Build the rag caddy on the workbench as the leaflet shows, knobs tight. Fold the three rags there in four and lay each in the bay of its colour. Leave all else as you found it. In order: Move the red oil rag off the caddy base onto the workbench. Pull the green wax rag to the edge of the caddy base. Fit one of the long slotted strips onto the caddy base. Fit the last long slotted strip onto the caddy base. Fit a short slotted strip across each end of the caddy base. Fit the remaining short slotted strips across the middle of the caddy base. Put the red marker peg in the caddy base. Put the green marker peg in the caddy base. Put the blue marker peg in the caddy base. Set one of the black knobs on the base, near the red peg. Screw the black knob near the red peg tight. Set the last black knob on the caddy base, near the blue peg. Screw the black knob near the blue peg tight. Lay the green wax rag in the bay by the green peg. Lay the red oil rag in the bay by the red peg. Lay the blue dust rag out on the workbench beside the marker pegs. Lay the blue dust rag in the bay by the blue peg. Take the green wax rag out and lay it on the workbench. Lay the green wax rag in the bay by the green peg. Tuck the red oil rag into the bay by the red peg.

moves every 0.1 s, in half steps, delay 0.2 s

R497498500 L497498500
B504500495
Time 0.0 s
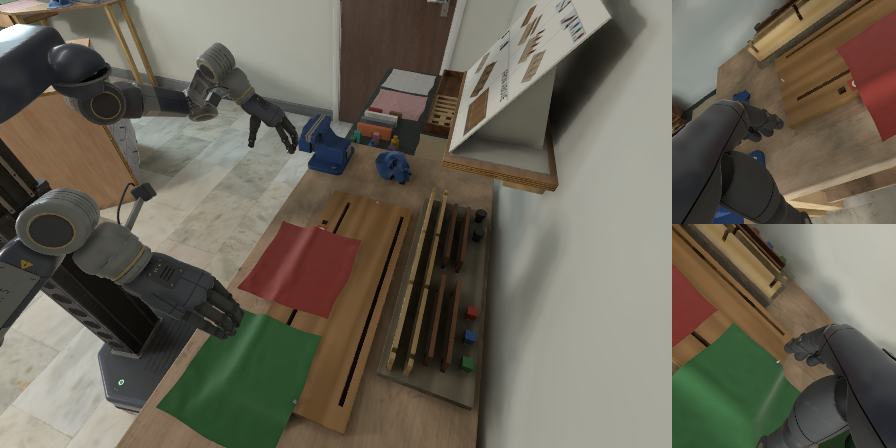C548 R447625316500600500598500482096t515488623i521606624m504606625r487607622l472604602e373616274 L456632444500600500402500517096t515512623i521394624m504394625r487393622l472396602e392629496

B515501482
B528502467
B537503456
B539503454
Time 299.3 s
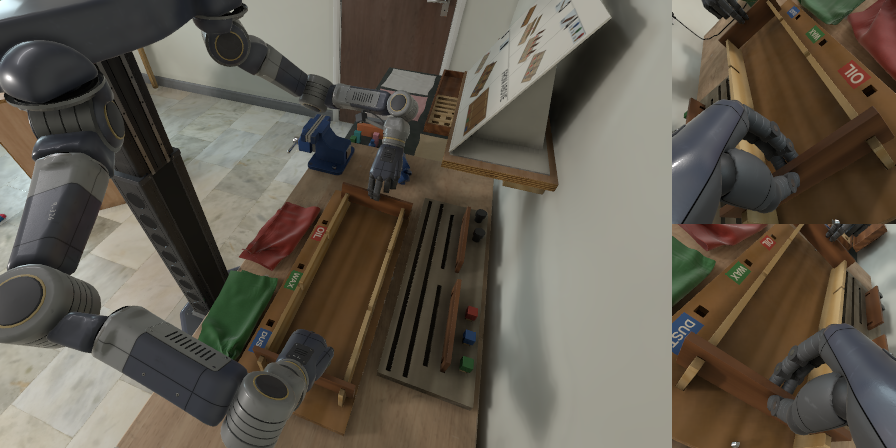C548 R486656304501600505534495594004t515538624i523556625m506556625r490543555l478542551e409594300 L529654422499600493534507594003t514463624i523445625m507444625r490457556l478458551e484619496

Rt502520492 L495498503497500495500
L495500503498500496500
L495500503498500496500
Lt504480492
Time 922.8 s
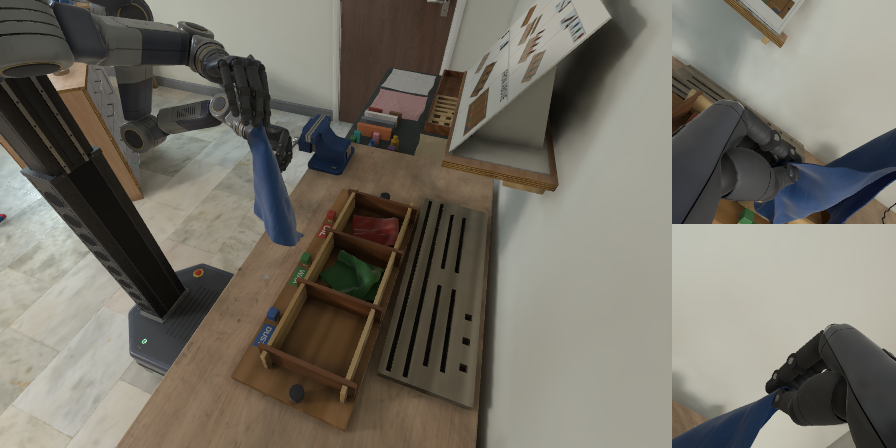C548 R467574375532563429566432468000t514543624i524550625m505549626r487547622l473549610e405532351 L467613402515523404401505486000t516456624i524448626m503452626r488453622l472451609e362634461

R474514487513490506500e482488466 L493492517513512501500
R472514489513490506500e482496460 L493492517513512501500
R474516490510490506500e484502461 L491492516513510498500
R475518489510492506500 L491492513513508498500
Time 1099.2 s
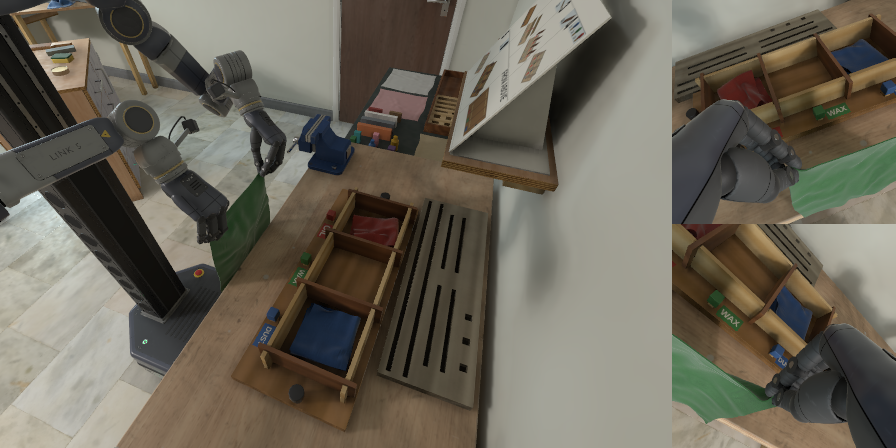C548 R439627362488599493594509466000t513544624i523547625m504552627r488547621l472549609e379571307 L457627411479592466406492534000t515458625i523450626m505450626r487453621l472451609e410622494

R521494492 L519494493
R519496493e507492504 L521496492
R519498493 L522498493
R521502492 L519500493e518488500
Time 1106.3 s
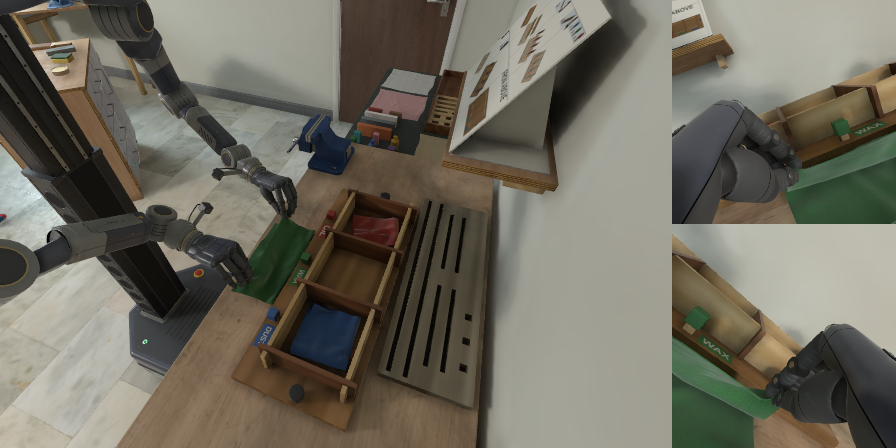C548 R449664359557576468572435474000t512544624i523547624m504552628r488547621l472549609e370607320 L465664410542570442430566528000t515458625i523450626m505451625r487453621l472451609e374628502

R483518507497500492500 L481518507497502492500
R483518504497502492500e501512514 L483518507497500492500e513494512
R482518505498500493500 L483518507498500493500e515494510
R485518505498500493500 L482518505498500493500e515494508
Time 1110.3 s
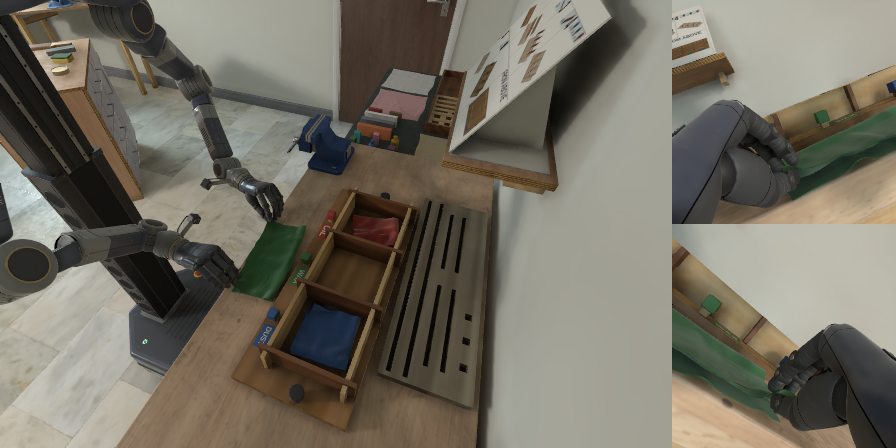C548 R438672363566567465563426477002t515539624i521555626m504556626r488555622l472557609e368614326 L453672414546562436440574529004t515462624i521443626m504443625r487443622l472442609e385620513

R499494501t499496500i500503500m500504500r500506500l500506500 L497494500504506501500t500503500i500497500m500497500r500496500l500495500
R497494500t500493500i500506500m500507500r500508500l500508500 L497494500506506502500t500506500i500494500m500494500r500494500l500493500
R494496500t500497500i500503500m500503500r500504500l500505500 L496496502506508502500t500503500i500497500m500497500r500497500l500496500
R489498501t500495500i500505500m500505500r500505500l500505500 L493496505506508502500t500505500i500496500m500496500r500496500l500496500
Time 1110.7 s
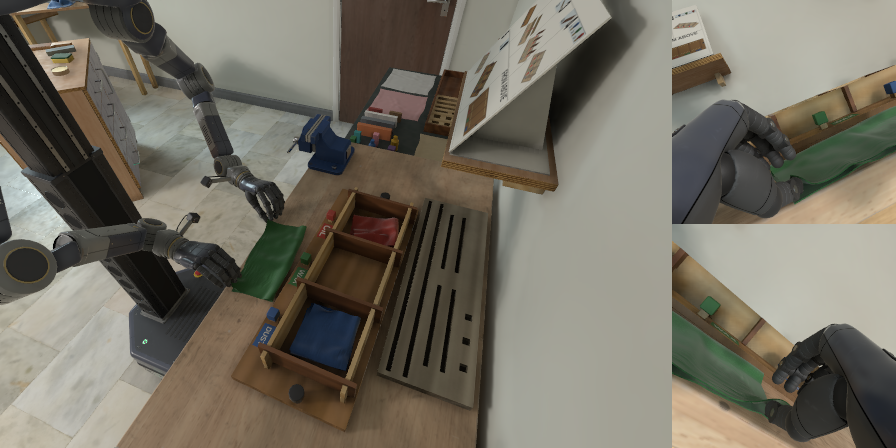C548 R438671363566567465563426477019t515530624i521564625m504564625r488564621l472566609e368614325 L453671414543564436440573532020t515471624i521436625m504436625r487435622l473434609e386619515

R486498501 L488496508506506502500i500497500m500497500l500497500
R480500501t500497500i500503500m500503500r500503500l500503500 L484500509506506502500t500503500i500497500m500497500r500497500l500497500
R479502500t500497500i500503500m500503500r500503500l500503500 L484500509506508502500t500503500i500497500m500497500r500497500l500497500
R480502501i500502500 L483502507506508502500t500502500r500498500
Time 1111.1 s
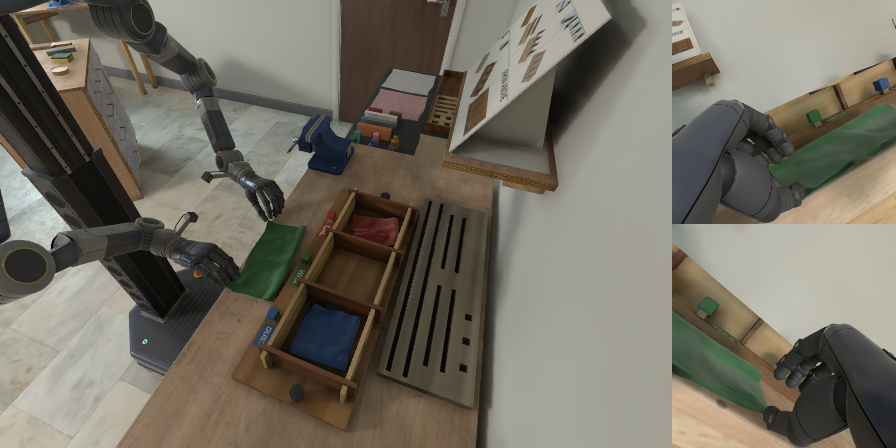C548 R436671363566567465563426477029t515525624i521569625m504569625r488569621l472571609e367614325 L452671415539567437440571538029t515475624i521431625m504431625r487431622l473429609e388616517

R480502501t500497500i500502500m500502500r500502500l500502500 L482504508506506502500t500502500i500498500m500498500r500498500l500498500
R480504501t500498500 L484502509507506501500
R482504500 L486502509506508500500
R489502501
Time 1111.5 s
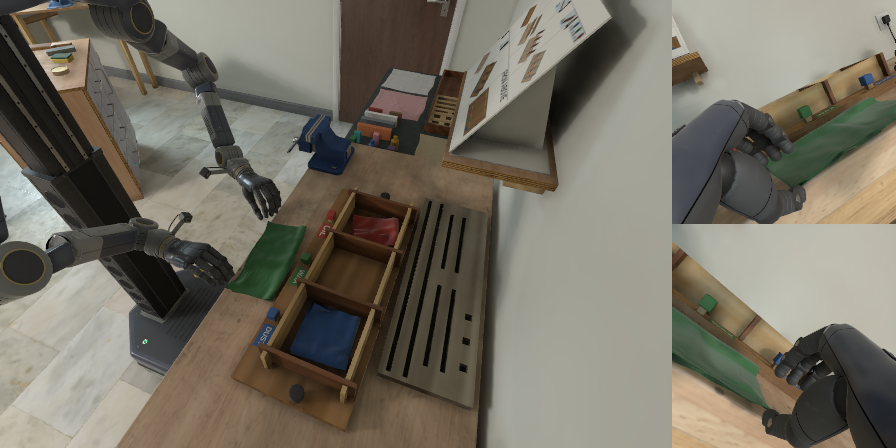C548 R432671363566567465563426477035t515522624i521572625m504572625r487572621l472574609e366614325 L448672417534571438441568544034t515478624i521428625m504428625r487428622l473426609e389613520

L497500500501502501500
hold
L497498500
Rr500501500 Lt500501500l500499500
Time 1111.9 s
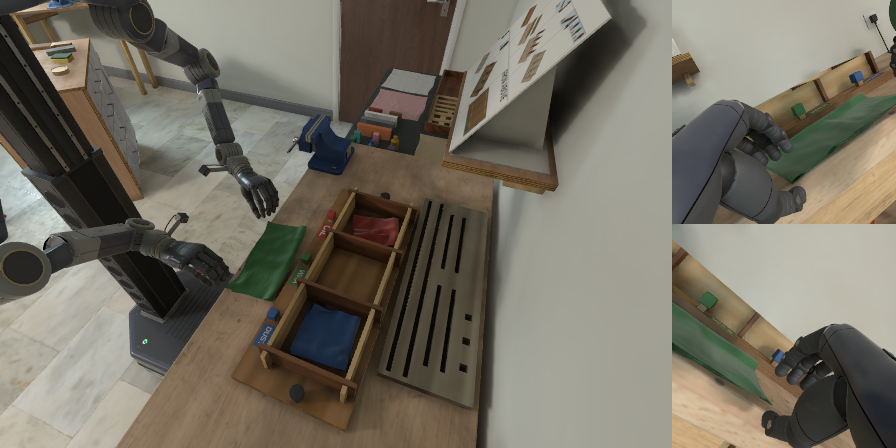C548 R430672364566567465563426477036t515521624i521572625m504572625r487573621l472575609e365614325 L446672418532572439442566548036t515478624i521428625m504428625r487427622l473425609e390611522

R496494499502500507500 L499492499503502500500
R492490500506500514500t500499500i500501500m500501500r500501500l500502500 L500484497506506502500t500502500i500498500m500498500r500498500l500498500
R490486502511498521500r500501500 L503478497509510505500
R490482502511498526500t500498500i500502500m500502500r500502500 L503474497512512505500t500503500i500498500m500498500r500498500l500498500
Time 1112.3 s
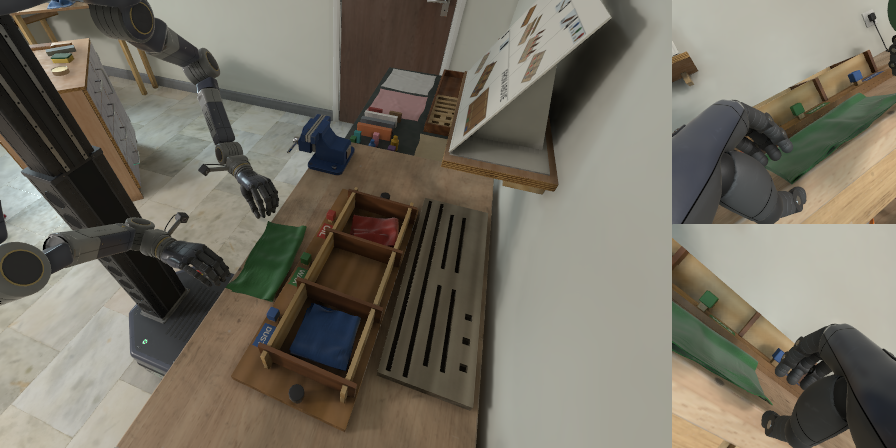C548 R429672363563569466566428476036t515521624i521572625m504572625r487573621l472575609e365613323 L446671418531574440443565550036t515479624i521427625m504427625r487427622l473424609e391610523

R490480502511498526500 L502474494512514505500
R489482501511494526500t500498500i500502500m500502500r500502500l501502500 L504474493512514505500t501503500i500498500m500498500r500498500l500498500
R491484498511490526500r500501500 L504476490514514505500
R494486495510486525500t500498500i500502500m500502500r500501500l500502500e506446463 L505478486516516503500t500502500i500498500m500497500r500497500l500498500
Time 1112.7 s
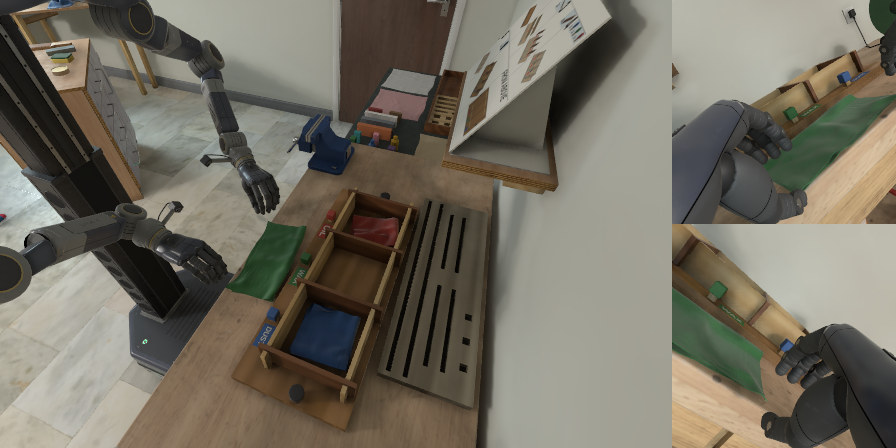C548 R427669364549583473578444472040t515519624i521574625m504574625r487575621l472577609e364606316 L447666417522580444446558561042t514482624i521425625m504425625r487425622l472422609e397604525

R495488490508482524500i500501500r500501500 L507480483516516503500i500498500m500498500r500498500
R499488489507480522500t500498500i500501500m500502500r500502500l500501500 L510484482516516503500t500502500i500498500m500498500r500498500l500498500
R501490487505478518500i500501500m500501500l500501500 L507488480516516503500
R499492486505476518500t500498500i500502500m500501500l500502500 L509490478516516503500t500502500i500498500m500498500r500498500l500498500
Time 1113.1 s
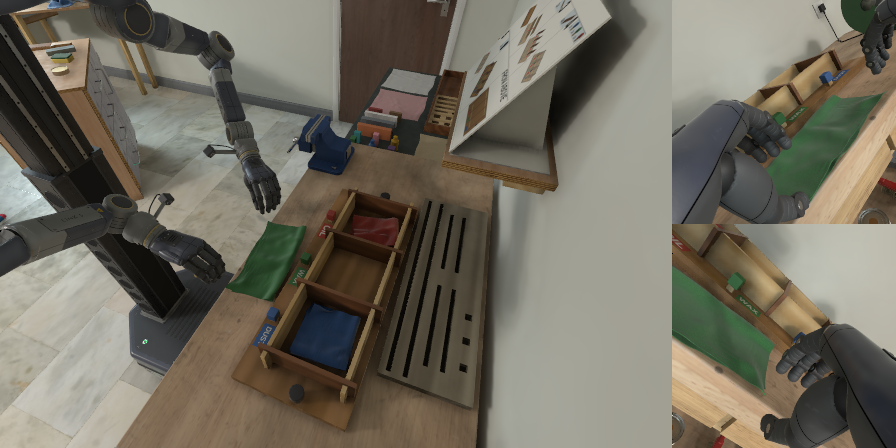C548 R426667363537591483589460477044t515518624i521576625m504576625r487577621l472579609e365597310 L448663415514586451451549572046t515484624i521423625m504422625r487422622l472420609e405600525

R499492486507474517500r500501500e490436472 L509490478516514503500
R502492486505474515500t501498500m500502500r500501500e479444473 L510490477517514502500t500502500i500498500m500498500r500498500l500498500
R501494484504474514500i500501500m500501500r500501500l500501500e472456478 L508492475517516502500
R501494484505472512500i500502500m500502500r500502500l500502500e473458482 L508492475517516502500t500502500i500498500m500498500r500498500l500498500
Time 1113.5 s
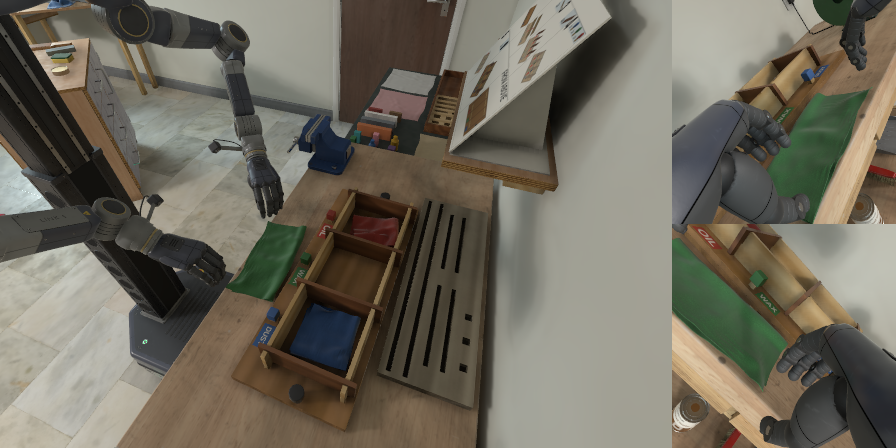C548 R426665361524597494597475495047t514516624i521578625m504578625r487578621l472581609e363580301 L451661410505592462460537584050t515486624i521421625m504420625r487420622l472418609e423589519

R499498486506472508500t500499500l500501500e482460487 L510496471517516502500
R499500486506472502500t500498500r500502500l500501500 L508500467516516501500t500502500i500498500m500498500r500498500l500498500
R498504487505472497500 L509502465515516498500
R495506490505472494500i500501500m500501500r500501500l500501500 L508506464515516498500t500502500i500498500r500498500l500499500
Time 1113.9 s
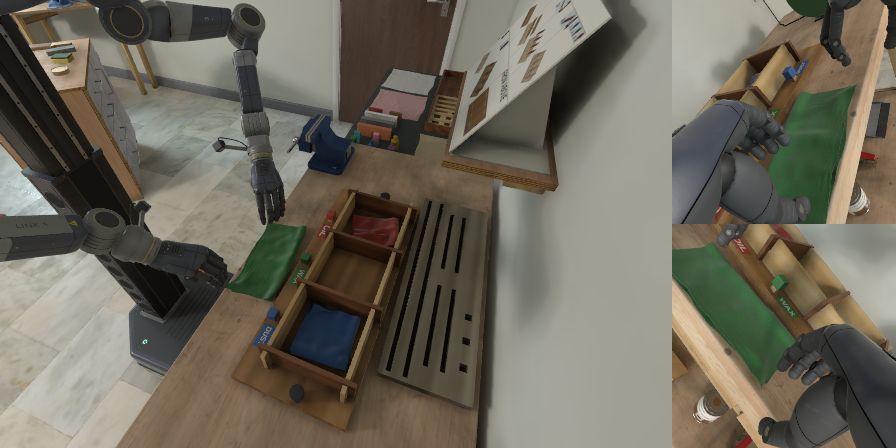C548 R426664358517599501597483515051t515514624i521580625m504580625r487580621l472582610e358572298 L453660404500597474471525592054t515488624i521419625m504418625r487418622l472416609e441571503

R494508489506472490500 L508506464514516496500
R494508489506474487500t500499500i500502500m500502500r500501500l500502500 L508506464511514497500t500502500i500498500m500498500r500498500l500499500
R492510491506474487500 L505508464513514498500e507468399
R494510492505474486500t500498500r500502500 L505510467513514498500l501498500e501492426
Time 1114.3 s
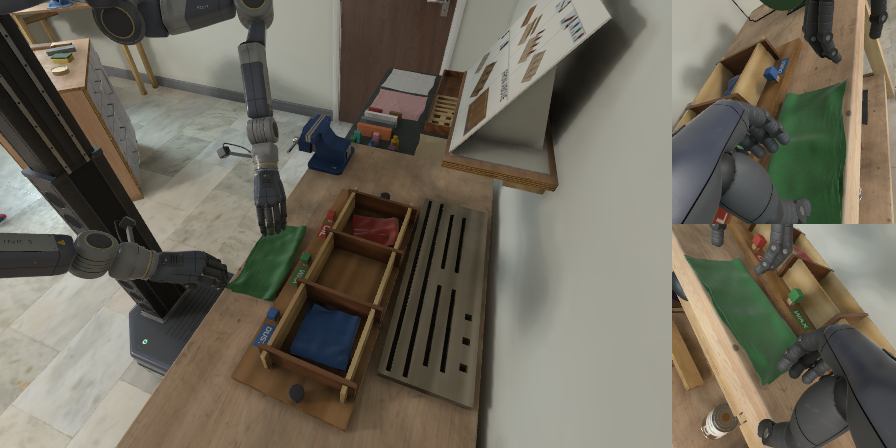C548 R426666356520598508592478532053t515513624i521580625m504581625r487581621l472583610e348575297 L455661397499599484481516597057t515490624i521417625m504417625r487416622l472414609e449556482

R496512496506478484500 L505514473511512497500t500501500e500506446
R496516499510482482500i500501500m500501500l500501500 L506514476510510498500e499512456
R497516500513486479500 L504514480507508498500e498512466
R497516503516490476500t500499500i500501500m500501500r500501500 L502516486506506500500e499516475
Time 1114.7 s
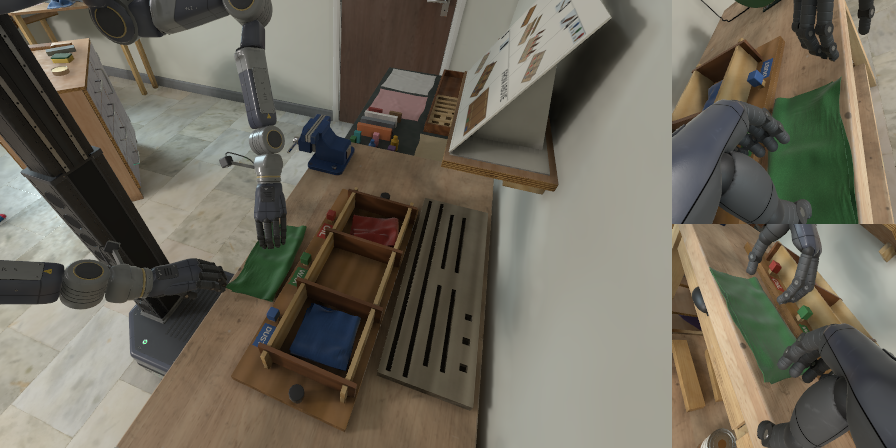C548 R425669354530594518580465548056t515511624i521582625m504582625r487583621l472585610e325595305 L457664389499600494493506600060t515491624i521416625m504415625r487415622l473412609e450553463

R499516507517494475500i500501500 L498518490503504500500e499518483
R500518508517498475500t500499500i500501500m500501500r500501500l501501500 L500518492503504500500e499518483
R500518508516498476500i500501500 L501518493503504500500e499520486
R500516508514496478500t500499500i500501500m500501500r500501500 L500516494
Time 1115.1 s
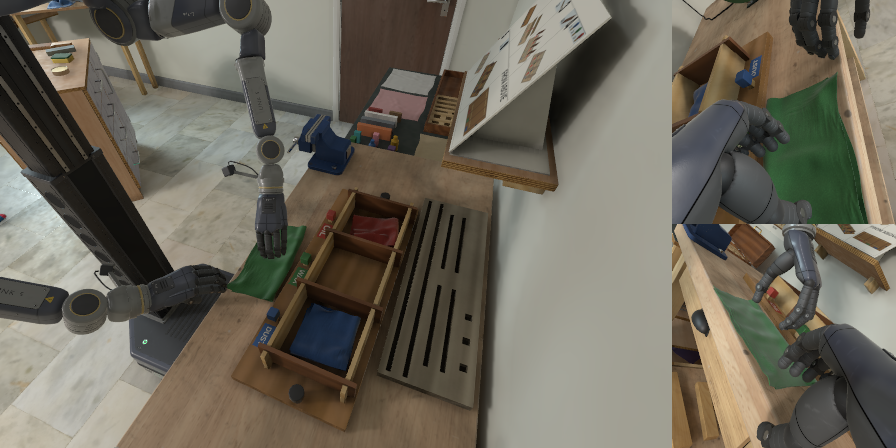C548 R426672354545584531569445548058t515511624i521583625m504583625r487584621l472586609e316614322 L458668386500600498497502600061t515491624i521415625m504415625r487415622l473412609e449556458

R500514506513496482500 L498512496500502500500
R499508504511498488500 L500508497501502499500
R499504504
L500498500500500500500
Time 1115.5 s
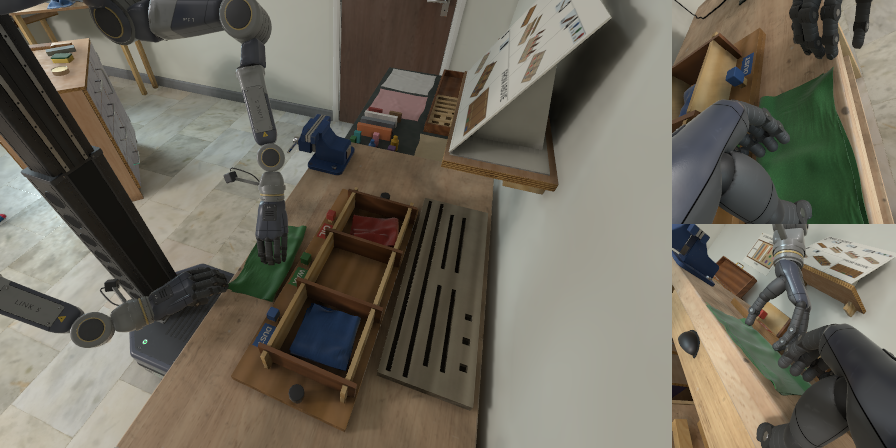C548 R426675356556572541558431542059t515510624i521584625m504584625r487585621l473587609e318621331 L458671384499600499500501600061t515491624i521415625m504415625r487415622l473412609e449559456

L499498501
hold
hold
hold
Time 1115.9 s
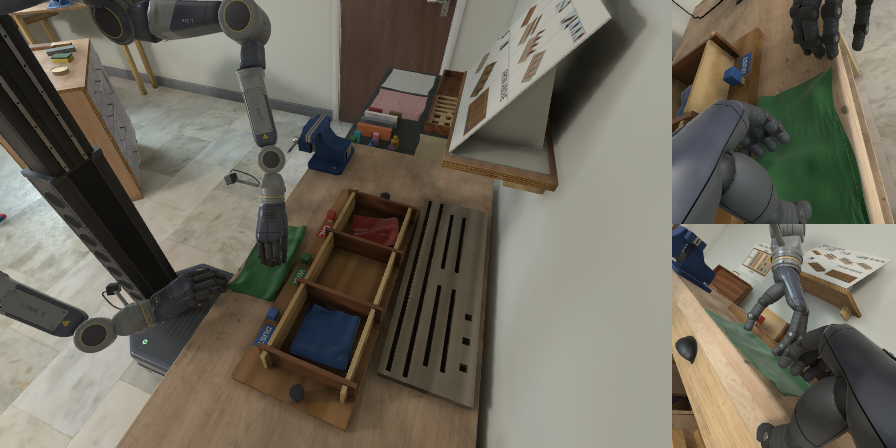C548 R426676356557571542558430542059t515510624i521584625m504584625r487585621l473587609e318621332 L458672384500600500500500600061t515491624i521415625m504415625r487415622l473412609e449559455

hold
R500498503
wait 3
L499504501
L499510501
L499512501
L497512503
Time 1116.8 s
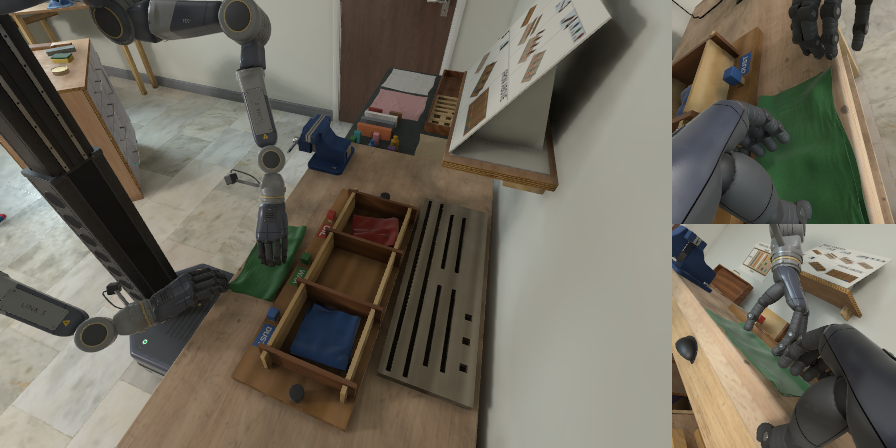C548 R427676356557571542558430542059t515510624i521584625m504584625r487585621l473587609e318621332 L458673384500600500500500600061t515491624i521415625m504415625r487415622l473412609e449560455

hold
L499502501
hold
hold
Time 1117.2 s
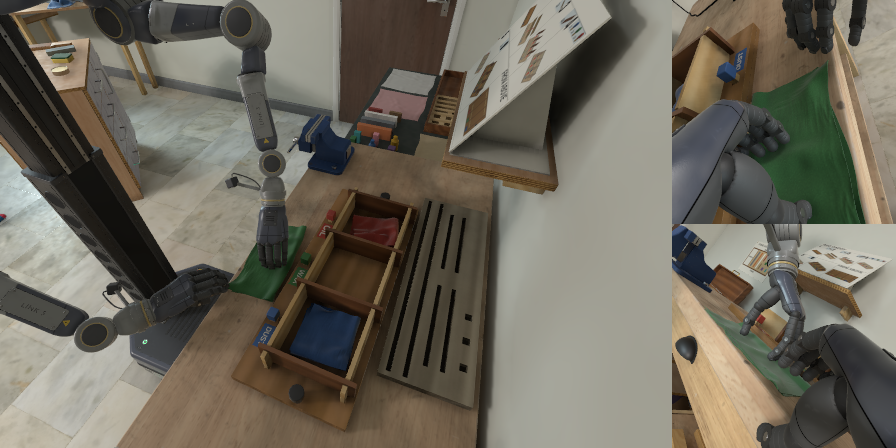C548 R427676356557571542558430542059t515510624i521584625m504584625r487585621l473587609e318621332 L458675384500600500500500600061t515491624i521415625m504415625r487415622l473412609e449562455

hold
L499500501
L499502501
hold
L497502503
L497504503
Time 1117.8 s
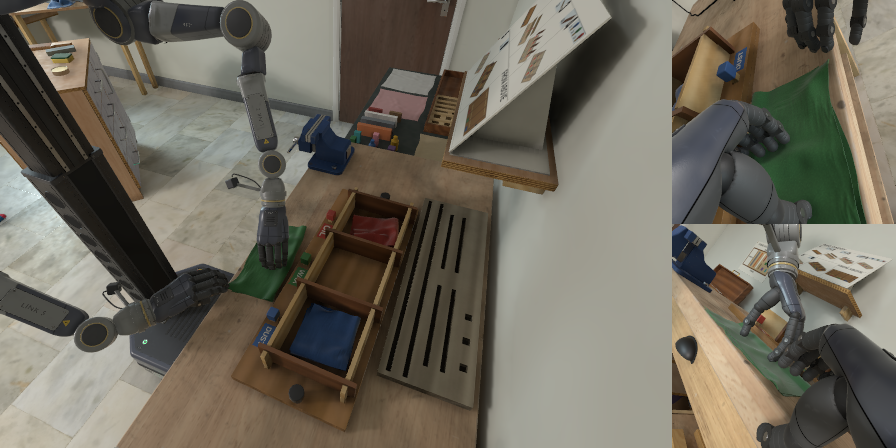C548 R427676356557571542558430542059t515510624i521584625m504584625r487585621l473587609e318621332 L458675384500600500500500600061t515491624i521415625m504415625r487415622l473412609e449563455

L499504501
L499504501
hold
Li500499500m501499500
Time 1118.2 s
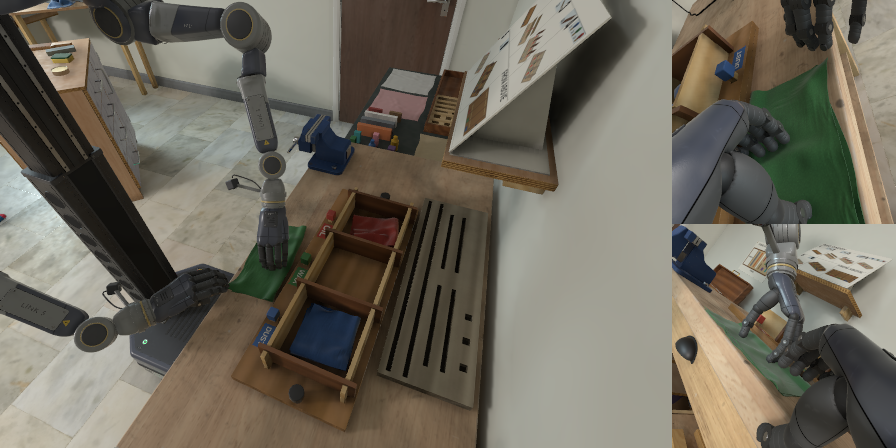C548 R427676356557571542558430542059t515510624i521584625m504584625r487585621l473587609e318621332 L458676384500600499500501600061t515492624i521416625m504416625r487415622l473412609e449563455

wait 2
L497502503500502500500m500499501
L496502504500506500500
L496502504500508500500
L495502506500512500500
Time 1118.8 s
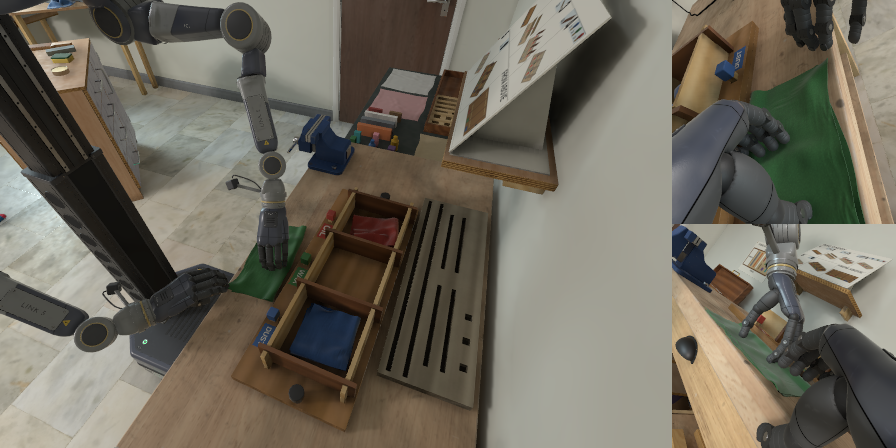C548 R427676356557571542558430542059t515510624i521584625m504584625r487585621l473587609e318621332 L458676384500600499501501600061t515492624i521415625m504415625r487415622l473412609e449563455

L495504509500514500500
L494502510501514501500m500499500
L492502509501514501500
L493504507500514500500t501500500
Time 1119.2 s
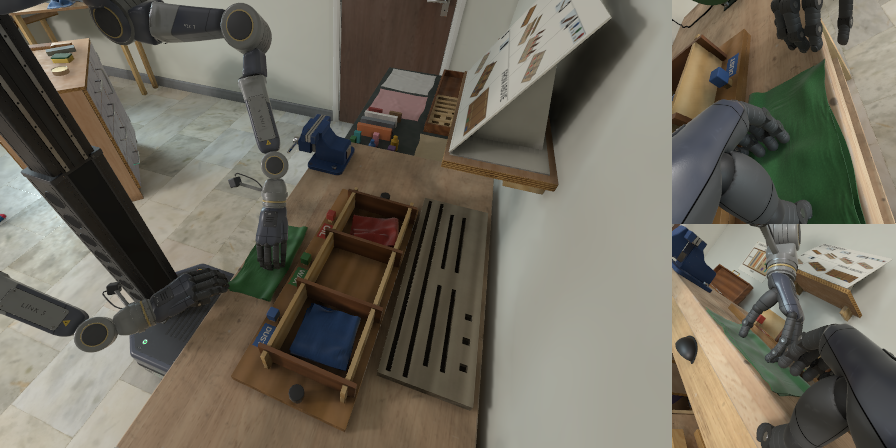C548 R427676356557571542558430542059t515510624i521584625m504584625r487585621l473587609e318621332 L458676385500600499509501600061t515491624i521415625m504414625r487415622l473412609e449564455

L493504507500516500500
L495504509503516500500
L495504509503514500500t500501500
L495504509500514500500m501501501
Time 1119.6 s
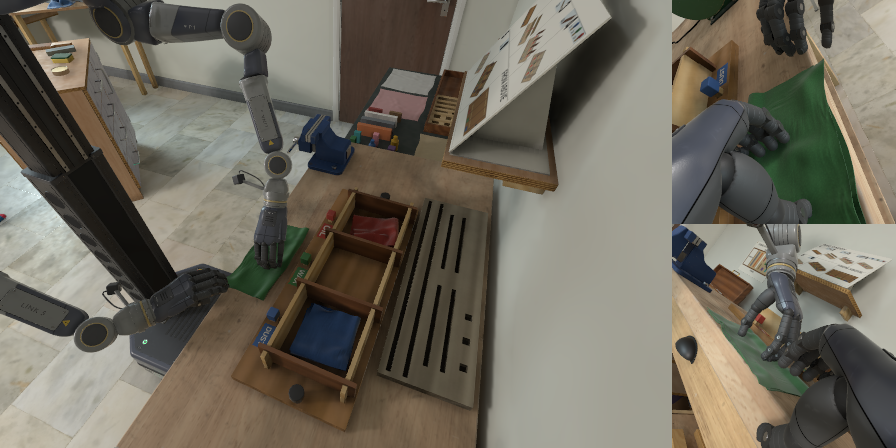C548 R427676356557571542558430542059t515510624i521584625m504584625r487585621l473587609e318621332 L457676386500600499520501598061t515490624i521415625m504414625r487415622l473412609e449564455

L492504509500514500500t500502500i500501500
L492504509501514501500t499502500
L494504510501516501500
L494504510503516500500
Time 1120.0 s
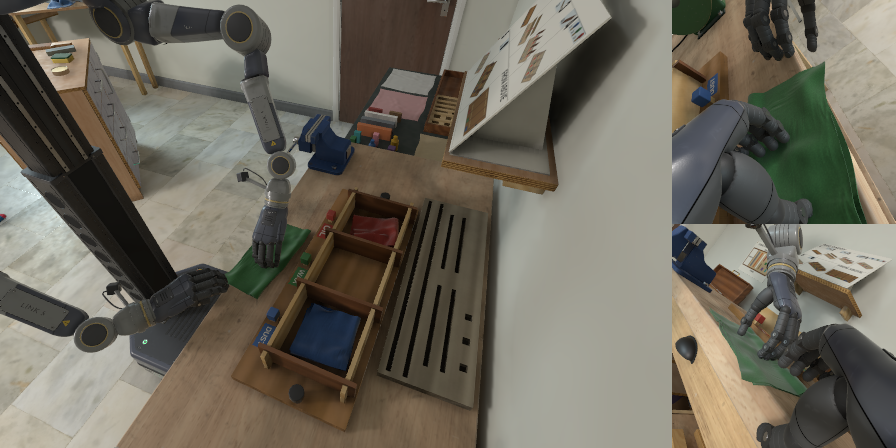C548 R427676356557571542558430542059t515510624i521584625m504584625r487585621l473587609e318621332 L456676387500600499530501595061t516491624i521415625m504415625r487415622l473412609e449564455

L492504509501514499500
L492506509501514499500
L494504510501514501500t500499500
L494504510501516501500
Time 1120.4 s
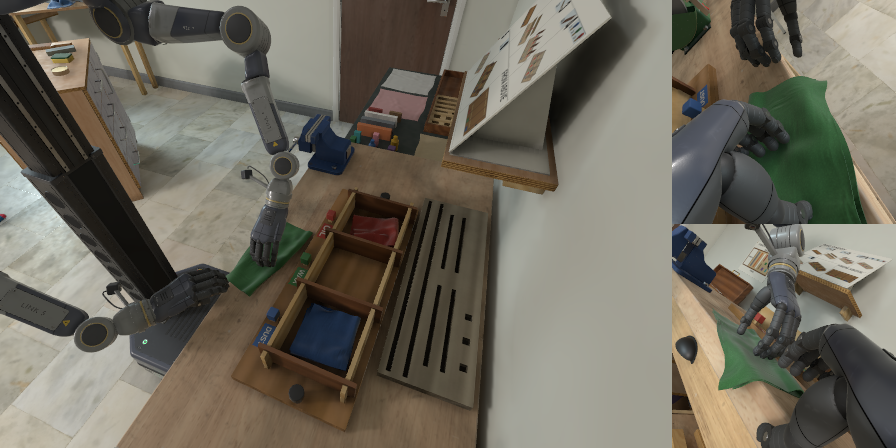C548 R427676356557571542558430542059t515510624i521584625m504584625r487585621l473587609e318621332 L455676388500600499540501592062t515492624i521415625m504415625r487415622l473412609e449565454

L493504507503514500500
L493504507503510500500
Lm499500500
hold
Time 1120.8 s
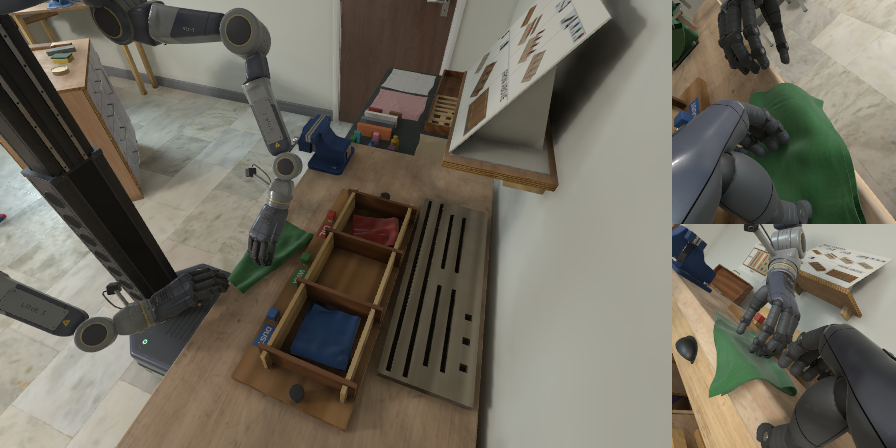C548 R427676356557571542558430542059t515510624i521584625m504584625r487585621l473587609e318621332 L455676388500600499548501588061t515491624i521415625m504415626r487415622l473412609e448565454

hold
hold
Lm501500500
hold
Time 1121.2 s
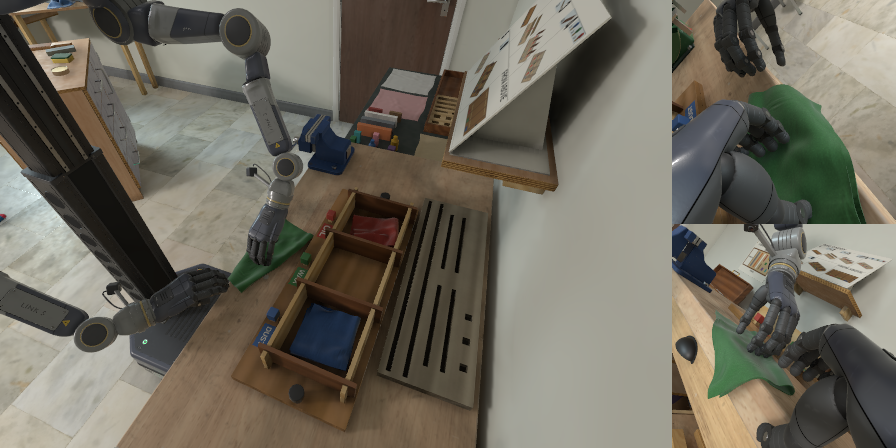C548 R427676356557571542558430542059t515510624i521584625m504584625r487585621l473587609e318621332 L454676389500600500549500587061t515491624i521415625m503415625r487415622l473412609e448565453

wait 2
Lm500499500
L495504506
L491504508t500501500m500499501
L486504509
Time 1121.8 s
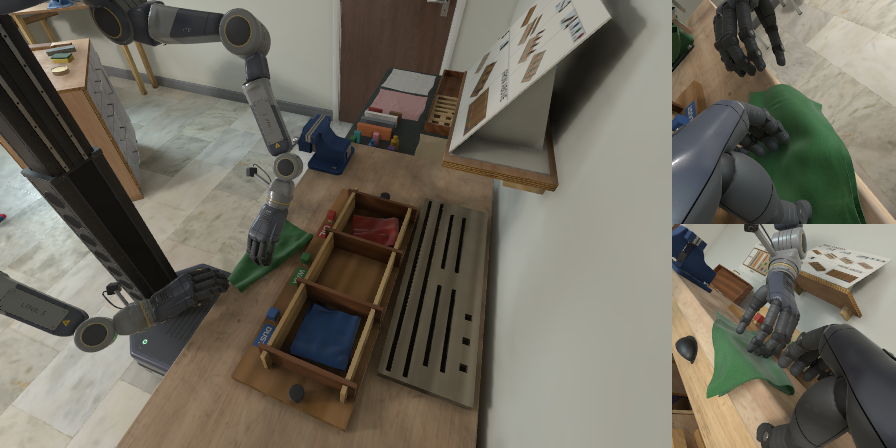C548 R427676356557571542558430542059t515510624i521584625m504584625r487585621l473587609e318621332 L454676389500600500549500587061t515491624i521415625m504415625r487415622l473412609e448565453

L485504508
L485504508503502500500t501500500
L488504508
L488504508i500499500
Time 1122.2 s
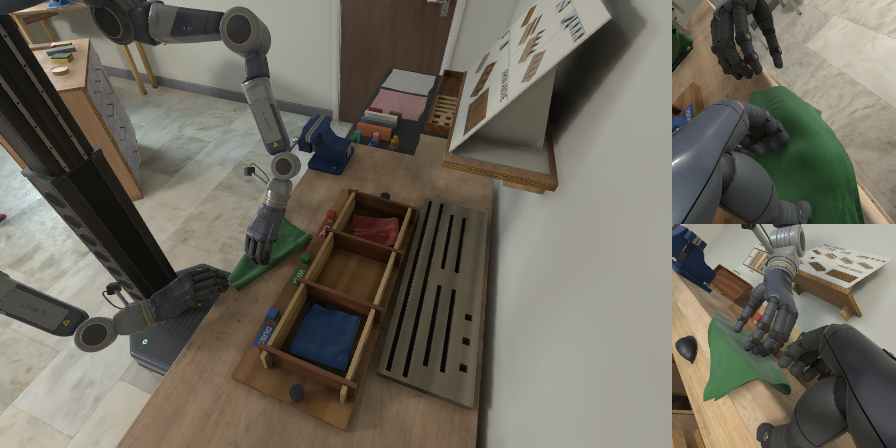C548 R427676356557571542558430542059t515510624i521584625m504584625r487585621l473587609e318621332 L452676389500600500549500587062t515492624i521415625m504415625r487415622l473412609e449565454

L488504508m501499501
L491504508
hold
hold
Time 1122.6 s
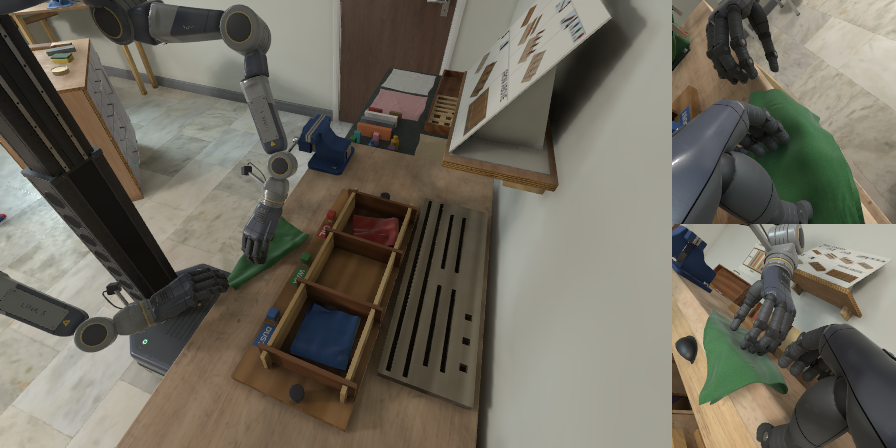C548 R427676356557571542558430542059t515510624i521584625m504584625r487585621l473587609e318621332 L450676390500600500550500587062t515492624i521415625m504415625r487415622l473412609e449564455

hold
hold
hold
R499500504500500497500t500499500m500501500 L496494504i500501500e502502504
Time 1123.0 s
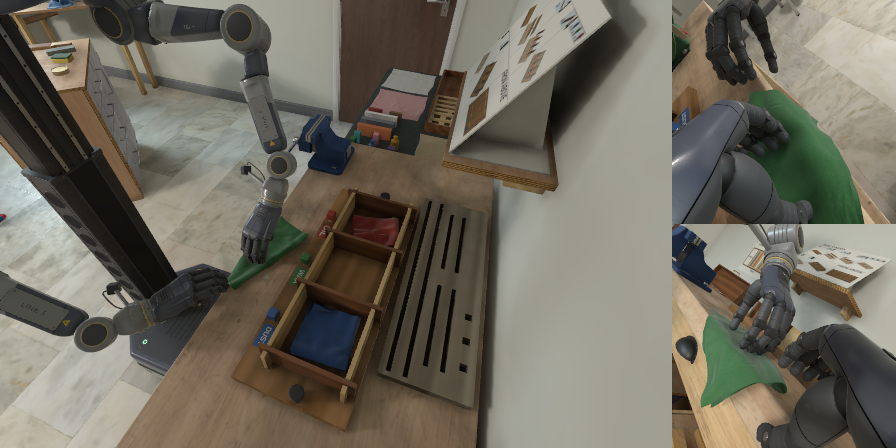C548 R427676356557571542558430542059t515510624i521584625m504584625r487585621l473587609e318621332 L450676390500600500550500587062t515492624i521414625m504415625r487415622l473412609e449564455

R499500504501500496500i500501500r500501500l500501500 L495480506e503492511
R500498506504498496500t500499500m500501500 L498464506e502474518
R502498507505496494500t500498500i500502500m500502500r500502500l500501500 L501454511t500499500m500501499r500502500l500503500e504470525
R502502510505496494500 L504454517500496500500m499502499r501500500l499499500e503470535
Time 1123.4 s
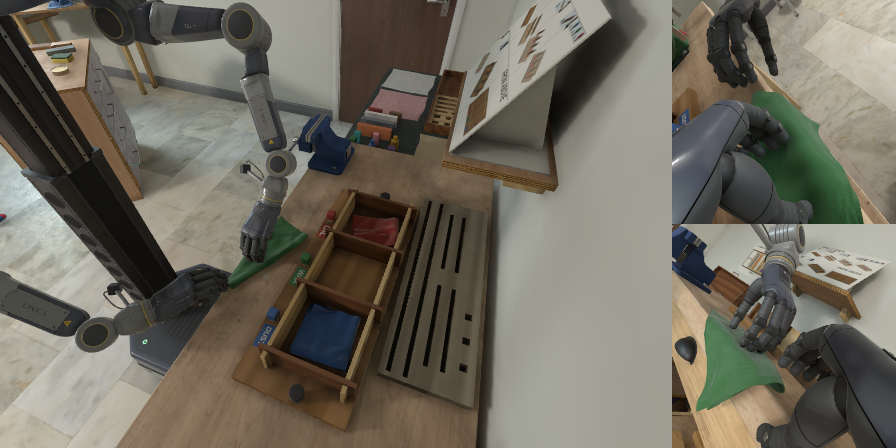C548 R427676357558570542556428541061t515509624i521584625m504585625r487585621l473588609e319622333 L450673391500600501550499587062t515492624i521415625m505414626r487415622l473412609e449561458

R503502511505496491500i500502500l500501500 L506458524500492500500m499500499r500501500l500501500e502472542
R505502510506496490500 L506460529500490500500t500495500i500503500m500501500e501474544
R505502510508496491500t500499500m500501500r500501500l500501500 L507460531500490500500t500498500i500502500m500502500r500501500e500478545
R503502511507496493500 L507460531500490500500t500495500i500503500e498480544
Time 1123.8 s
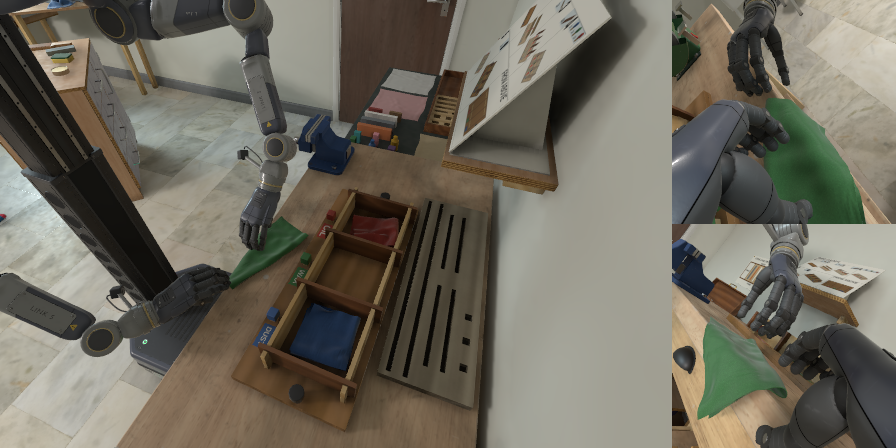C548 R428676358560565546552424540064t515508624i521586625m504586625r487587621l473589609e322624334 L451665394500600501547499588061t515491624i521415625m504415625r488415622l472412610e450556464

R503502511507496493500t500498500i500501500m500501500r500502500l500501500 L505462531500490500500t499500500i500501500m500502500r500501500l500501500e496480547
R503502511507498493500 L505464534500488500500e493480550
R503500508505498491500m500501500l500502499 L505466537500486500500t500501500r500501500e491480546
R502500507504498493500 L505470539500486500500
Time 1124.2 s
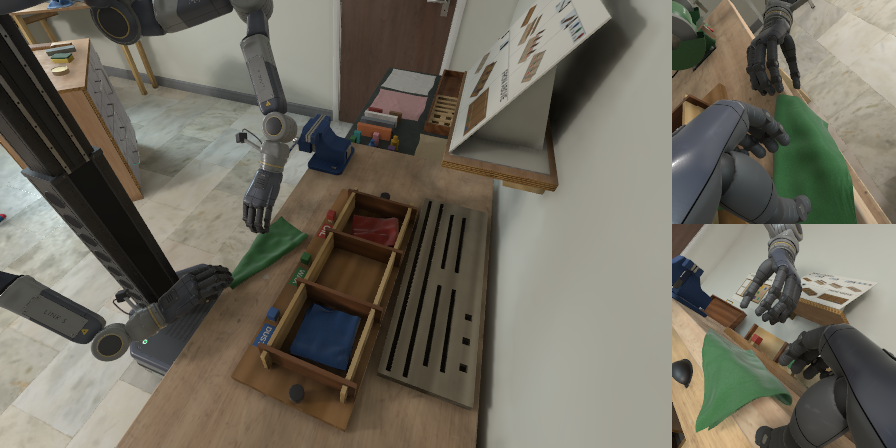C548 R429676360563558552545418537066t515506624i521587625m504587625r487588621l472589609e327626336 L453655401501600501539499592054t515487624i521418625m504417625r487417622l473415610e449549478

R502502507505498494500i500501500 L505474542499486501500t500499500i500501500r500501500l500501500
R502502507504498496500l500499500 L505476542500486503500m500501500
R502500507504498496500t500499500m500501500r500501500l500501500 L505474542500486500500m500501500r500501500
R502500507504498496500l500501500 L505474542501486499500
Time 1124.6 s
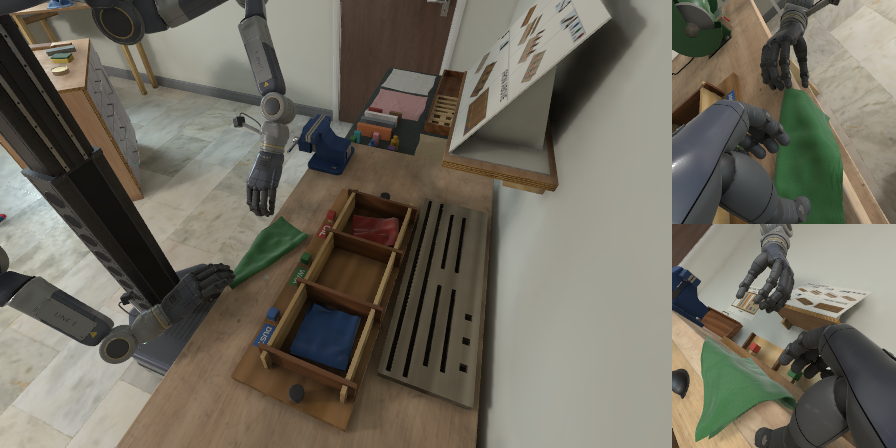C548 R430677362565552556540415534068t515506624i521588625m504588625r487589621l472591608e331627337 L454649410500600500529500596054t515488624i521419625m504418625r487417622l473416610e446544487

R502500507504498496500 L502476540500486500500
R499500504503498497500 L500484524e488502535
L499494507e495522530
Le499536526
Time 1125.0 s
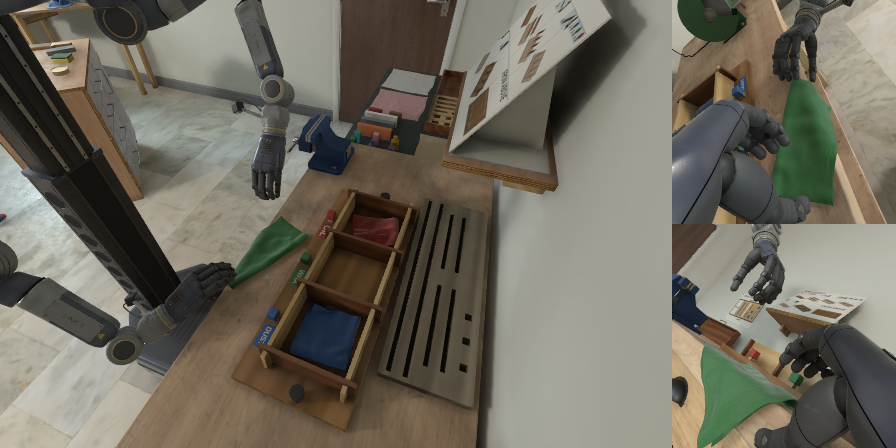C548 R431677363565548558536413532069t515505624i521588625m504589625r487590621l472592608e334628337 L455644418500600500519500598053t515487624i521419625m504419625r487418622l473416610e442539496

Le496540531
Le495542530
Le495548527
Le493548526
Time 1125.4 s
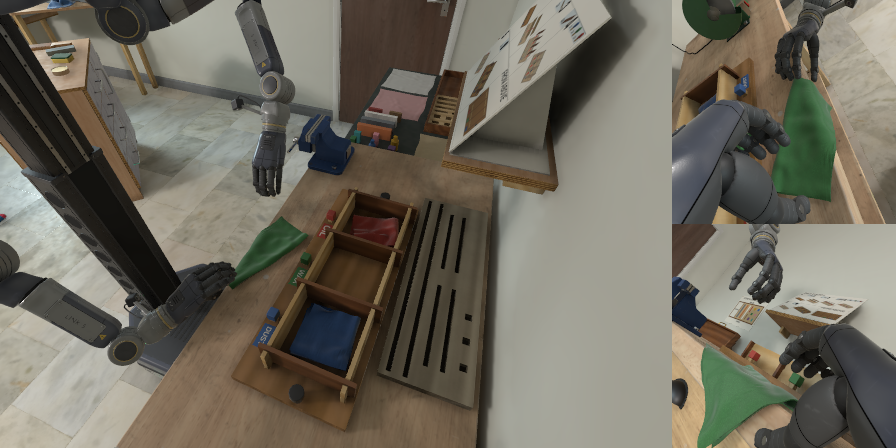C548 R431677363565548558536412532069t515505624i521588625m504589625r487590621l472592608e334628337 L456643419500600500519500598053t515487624i521419625m504419625r487418622l473416610e441547502

R499500501501500499500i500501500 L499496504500498500500t500498500i500501500r500501500e490544526
R502500504503498497500 L501488520500492500500t500499500e483520531
R502500507504498496500t500499500m500501500 L503478535500488500500t500499500l500501499e477490535
R502502507504498496500 L504474541500486500500t500501500m500501500e474478536
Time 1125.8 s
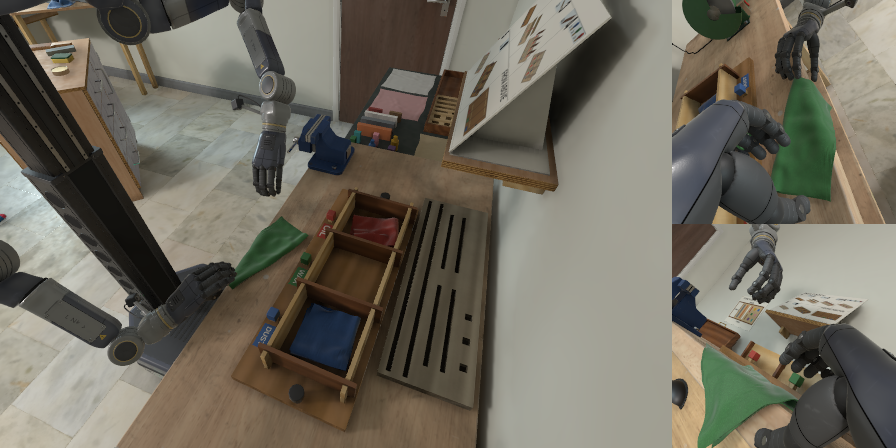C548 R431677364565548559536412531069t515505624i521589625m504589625r487590621l472591608e335628337 L456643419500600501518500598052t515486624i521419625m504419625r487419622l473416610e438555509

R502500507504498496500r500501500l500501500 L502472542500486500500t500499500m500501500e471476536
R500500506504498496500 L502474542500484500500t499500500m500501500
R500502506505498494500t500499500i500501500 L504474541500484500500t500499500r500501500
R502500507505498494500 L504474541500486500500i500501500m500501500l500501500
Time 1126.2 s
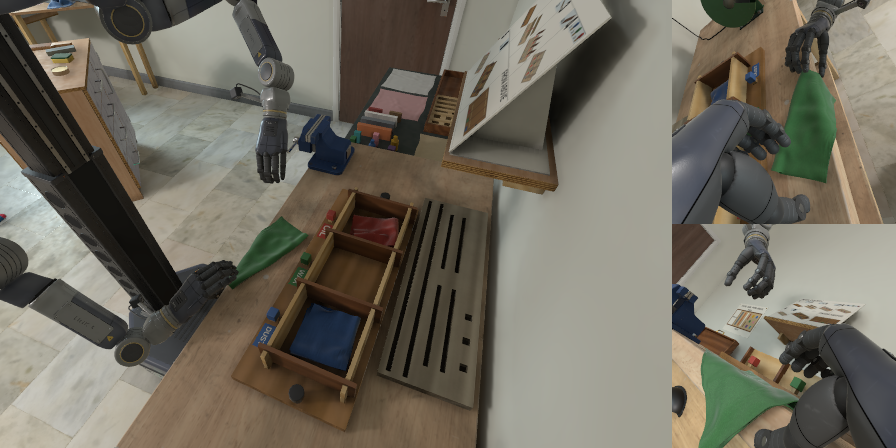C548 R432677365566543561532410529070t515504624i521589625m504589625r487590621l472592608e339628338 L457637429500600500507500600051t515486624i521420625m504419625r487419622l473417609e432550517

R502500507502498494500 L505476539500486500500
R500500506501498496500 L502480531500490500500
R500500503503500497500 L501486520500494500500
L498492509
